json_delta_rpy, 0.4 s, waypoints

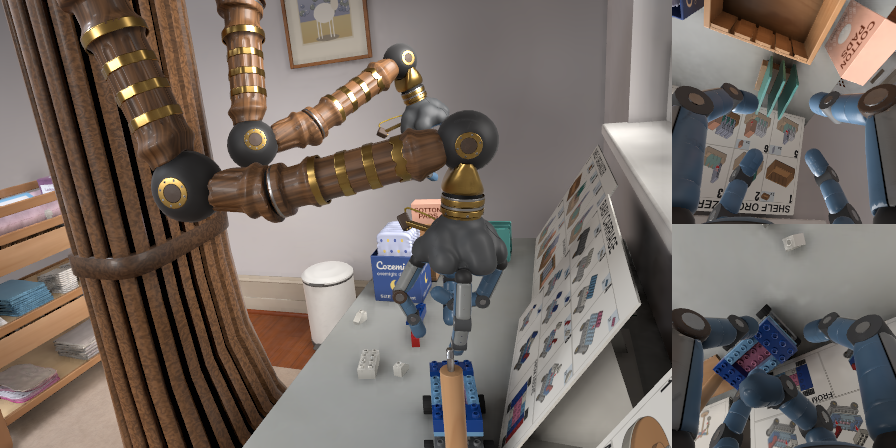R 616 -167 137, -11 -3 -99, 95 27 -12, 4, tips 0 -50 179, 42 0 179, 0 -26 113, -42 0 179. L 499 419 266, 28 14 -95, -88 42 -20, 80, tips 0 50 179, 50 0 179, 0 -50 179, -50 0 179. Camera 752 -835 526, -40 87 -29, 92 38 -13

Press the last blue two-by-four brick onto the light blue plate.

{"right": {"position": {"x": -9.8, "y": 2.6, "z": -0.3}, "rotation": {"roll": 1.9, "pitch": -6.2, "yaw": -2.1}, "thumb": {"thumb_x": 0.0, "thumb_y": 0.4, "thumb_z": -0.1}, "index": {"index_x": 0.3, "index_y": 0.0, "index_z": 0.2}, "middle": {"middle_x": 0.0, "middle_y": -0.2, "middle_z": 0.2}, "ring": {"ring_x": -0.1, "ring_y": 0.1, "ring_z": 0.0}}, "left": {"position": {"x": 0.5, "y": 0.1, "z": 0.8}, "rotation": {"roll": 0.0, "pitch": -0.2, "yaw": 0.0}, "thumb": {"thumb_x": 0.0, "thumb_y": 0.1, "thumb_z": 0.0}, "index": {"index_x": 0.1, "index_y": 0.0, "index_z": -0.1}, "middle": {"middle_x": 0.0, "middle_y": 0.3, "middle_z": -0.1}, "ring": {"ring_x": 0.4, "ring_y": 0.0, "ring_z": -0.1}}}
